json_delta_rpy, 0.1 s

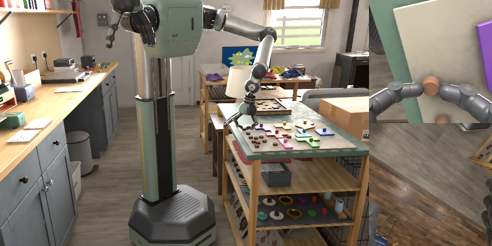R 430 -507 1294, 0 0 -100, 0 100 0, 126, tips 0 -75 145, 23 74 147, 0 74 147, -23 74 147. L 382 193 795, -10 -8 -99, 81 57 -13, 16, tips 0 18 129, 23 -102 130, 0 -15 130, -23 -102 130. Base. Camera 1276 -1068 1365, -69 64 -33, 69 73 -2

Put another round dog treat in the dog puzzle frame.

{"left": {"position": {"x": 0.2, "y": 0.0, "z": 3.0}, "grip": 0.10, "thumb": {"thumb_x": 0.0, "thumb_y": -1.7, "thumb_z": 0.0}, "index": {"index_x": 0.0, "index_y": 1.6, "index_z": 1.6}, "middle": {"middle_x": 0.0, "middle_y": 1.0, "middle_z": 0.5}, "ring": {"ring_x": 0.0, "ring_y": 1.6, "ring_z": 1.6}}}
